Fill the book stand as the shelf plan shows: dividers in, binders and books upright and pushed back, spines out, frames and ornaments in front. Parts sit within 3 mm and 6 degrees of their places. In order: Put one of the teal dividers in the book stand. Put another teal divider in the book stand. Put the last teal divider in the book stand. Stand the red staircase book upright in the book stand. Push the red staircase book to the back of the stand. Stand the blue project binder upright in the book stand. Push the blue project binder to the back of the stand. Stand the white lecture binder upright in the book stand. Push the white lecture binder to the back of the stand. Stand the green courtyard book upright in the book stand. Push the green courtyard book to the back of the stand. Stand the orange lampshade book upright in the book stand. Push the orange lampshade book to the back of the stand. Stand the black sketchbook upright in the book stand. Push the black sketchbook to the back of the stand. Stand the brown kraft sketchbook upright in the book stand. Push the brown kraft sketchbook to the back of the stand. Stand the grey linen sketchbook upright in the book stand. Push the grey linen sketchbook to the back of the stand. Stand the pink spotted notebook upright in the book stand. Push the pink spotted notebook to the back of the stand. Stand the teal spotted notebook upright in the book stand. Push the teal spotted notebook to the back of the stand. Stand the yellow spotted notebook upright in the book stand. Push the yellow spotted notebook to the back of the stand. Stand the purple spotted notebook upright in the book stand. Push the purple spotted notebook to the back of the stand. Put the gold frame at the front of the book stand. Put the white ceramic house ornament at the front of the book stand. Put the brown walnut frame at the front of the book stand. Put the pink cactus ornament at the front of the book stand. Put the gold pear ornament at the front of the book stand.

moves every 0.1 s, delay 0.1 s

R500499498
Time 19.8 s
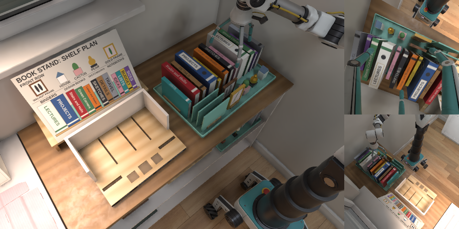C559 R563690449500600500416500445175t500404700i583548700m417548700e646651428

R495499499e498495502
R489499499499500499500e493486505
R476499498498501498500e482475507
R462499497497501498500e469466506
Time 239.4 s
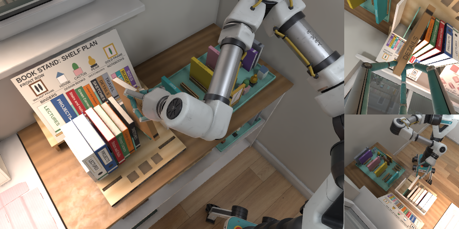C559 R470656362450562560423500436013t500480698i504509696m497509695e555592393

hold
hold
hold
hold
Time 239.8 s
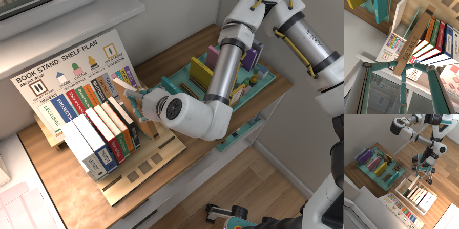C559 R470656362450562560423500436013t500480698i504509696m497509695e555592393

hold
hold
hold
hold
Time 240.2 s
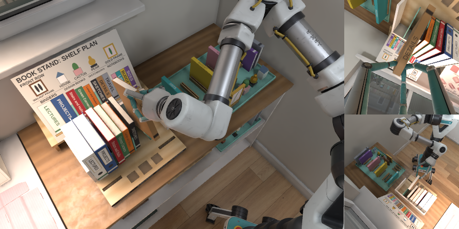C559 R470656362450562560423500436013t500480698i504509696m497509695e555592393

R503503498500501500500
R504510499500502501500
R504522499
R502531498501502500500
R500539496501501500500e488520498
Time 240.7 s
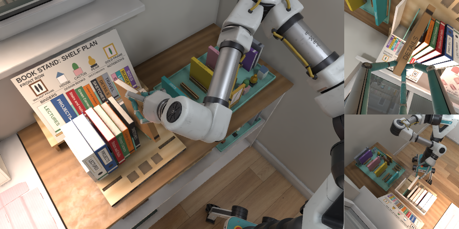C559 R471660363451562561422499437013t500480698i504509696m497509695e554594393

R497544495e486524497
R496546494e485525495
R496544494e487527497
R497538495e489522496
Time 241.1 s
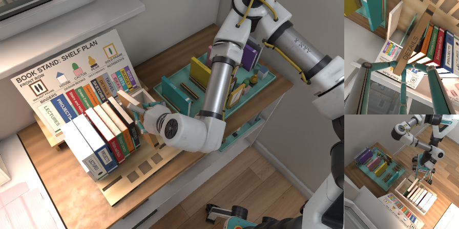C559 R470675362452562562421500438013t500480698i504509696m497509695e549602392

R499529495e493517498
R500520497e496512499
R502515496
R505509493
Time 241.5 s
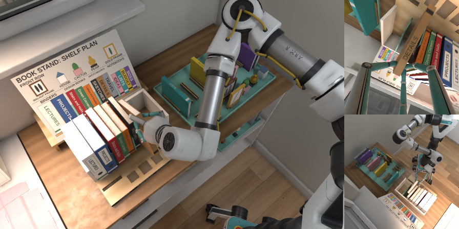C559 R469687361452562562421500438013t500480698i504509696m497509695e545608390

R510506486
R518507477
R524511470
R527515466e484514486
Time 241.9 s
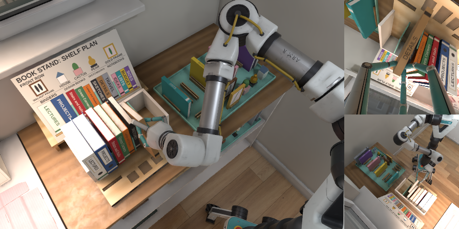C559 R472690357451562562421500438013t500480698i504509696m497509695e543611389

R527517466e483515483
R523516472e485514485
R517512479
R511507487
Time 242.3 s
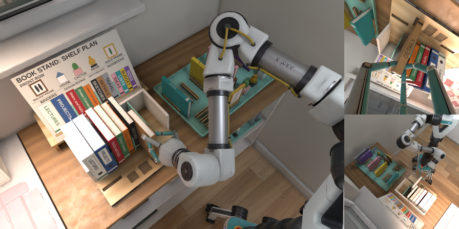C559 R481696347451562562421500438013t500480698i504509696m497509695e537616383

R506502493
hold
hold
hold
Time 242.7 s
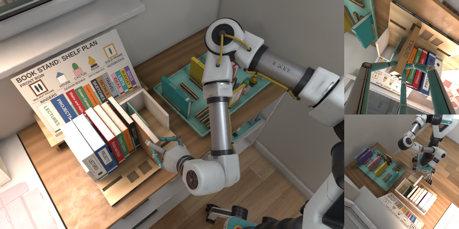C559 R483698344451562562421500438013t500480698i504509696m497509695e535618381

Rt500486501i519504504m481504505
Ri519505504m480504505
Rt500486500i519505504m479504505
Rt500485500i516508502m483507502
R500500499t500490500i514508500m486508500
